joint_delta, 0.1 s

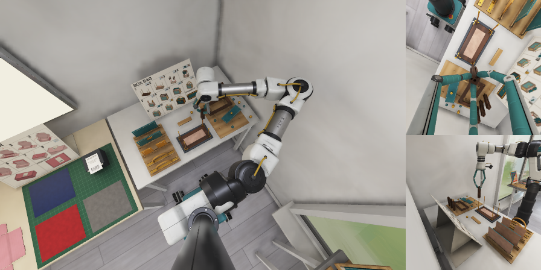R joints 103 68 -104 130 91 -83 61, 459 -286 255, 3 3 -100, 100 0 3, 16, tips 0 -11 199, 14 8 200, -14 8 200. Torso joints 463. Base. Camera 25 -39 1156, 31 -18 -93, -50 -87 0

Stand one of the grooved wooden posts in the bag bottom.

R491501496501489508501485t500504499i490497497m510496497 B500500500
